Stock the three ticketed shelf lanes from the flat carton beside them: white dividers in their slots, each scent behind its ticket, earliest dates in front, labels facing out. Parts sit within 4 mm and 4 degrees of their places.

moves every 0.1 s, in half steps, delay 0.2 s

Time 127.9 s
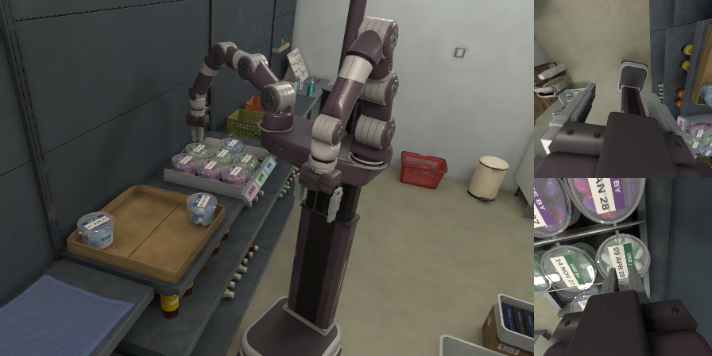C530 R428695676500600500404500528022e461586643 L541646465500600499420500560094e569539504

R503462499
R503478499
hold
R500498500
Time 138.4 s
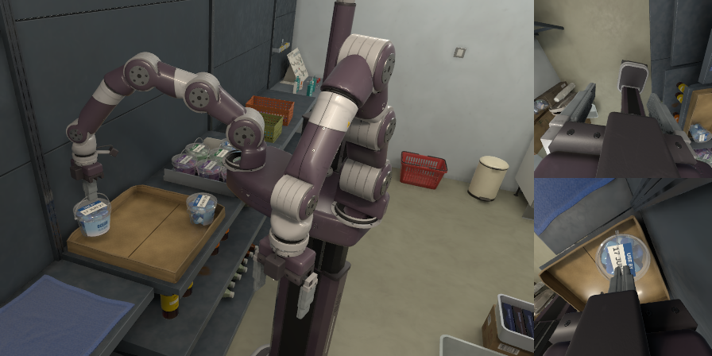C530 R370674513499600500418499557003e424569512 L517646386500600500420500560094e546539425

R502436501
R503458499
R503476499
hold
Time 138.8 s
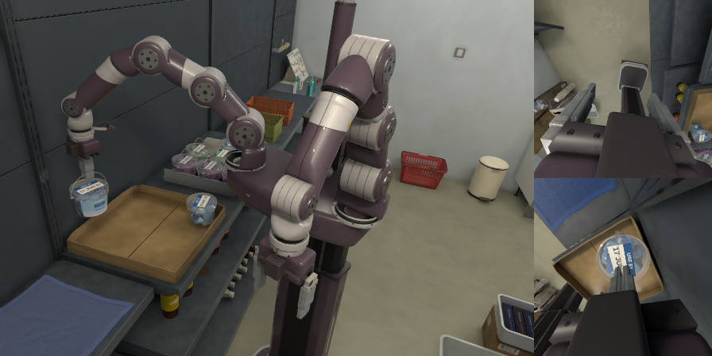C530 R370659513500600500418500557003e428562512 L517646386500600500420500560094e546539425

hold
hold
B498499500
B493497500
B485494500
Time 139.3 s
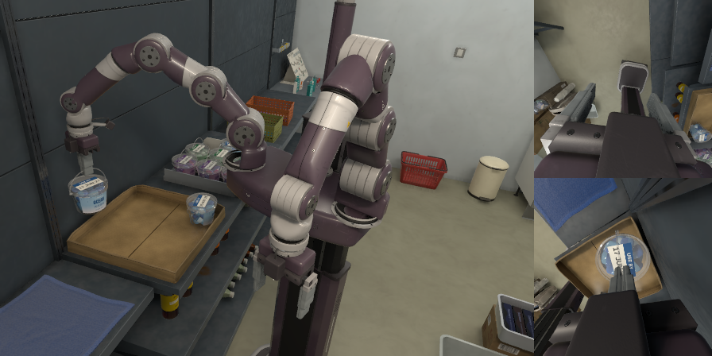C530 R370657513500600500418500557003e428562512 L517646386500600500420500560094e546539426

B476491500
B467489500
B459486500
B453483500
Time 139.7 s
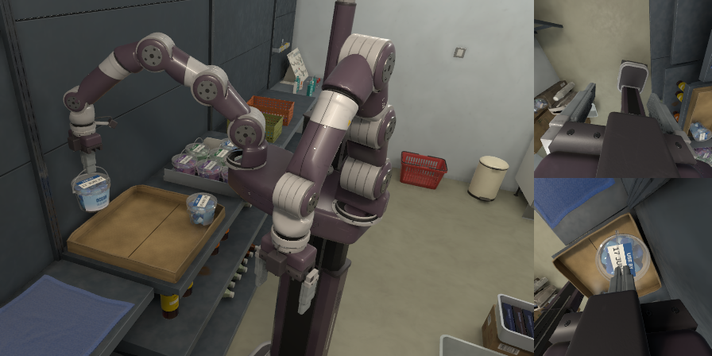C530 R372657520500600500418500557003e432562522 L519646392500600500420500560094e549538436

B448481501
B442479501
B439478500
B435476500
